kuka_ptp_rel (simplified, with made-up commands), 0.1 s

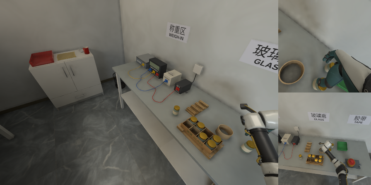R joints 20 42 79 13 -75 48, 482 -597 126, 0 0 -100, 59 -81 0, 61, tips 15 9 124, 24 85 125, 6 85 125, -10 40 66, -21 40 59. Torso joints 374. Base. Camera 87 1 705, 76 6 -65, 7 -100 -1

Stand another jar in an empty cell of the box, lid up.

PTP_REL {A1 1.29, A2 1.55, A3 -4.41, A4 2.10, A5 2.93, A6 -2.59}
GRIP(61.6)
